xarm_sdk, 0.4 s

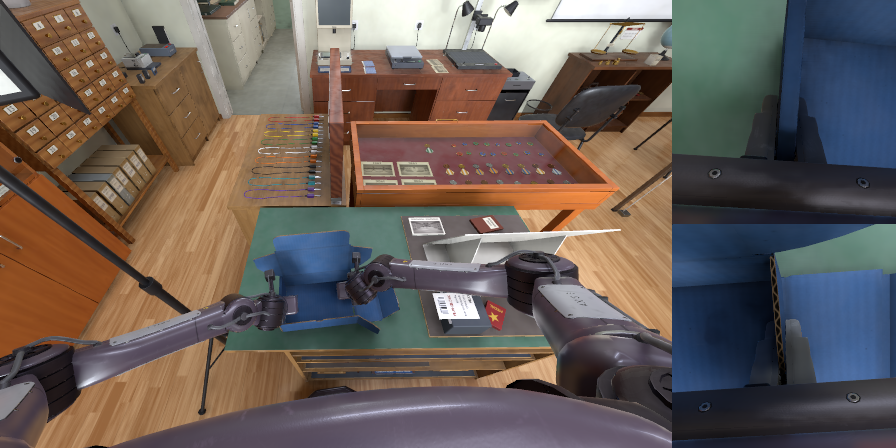R 462 -104 18, 39 0 -92, 1 -100 0, 3. L 444 121 25, 46 -1 -89, -1 -100 0, 10. Base. Camera 126 -8 786, 63 -8 -77, -12 -99 0
right.set_servo_cartesian([461.8, -104.5, 17.6, 179.9, -22.7, 0.4])
right.set_gripper_position(21)
left.set_servo_cartesian([444.3, 121.3, 25.5, 179.9, -27.6, -0.6])
left.set_gripper_position(74)
base.move(0.0, 0.0, 0.0)

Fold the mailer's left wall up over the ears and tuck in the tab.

right.set_servo_cartesian([460.7, -105.0, 6.6, 179.7, -22.4, 0.7])
right.set_gripper_position(25)
left.set_servo_cartesian([444.2, 122.0, 7.0, 185.5, -27.8, -3.1])
left.set_gripper_position(120)
base.move(0.0, 0.3, 0.1)
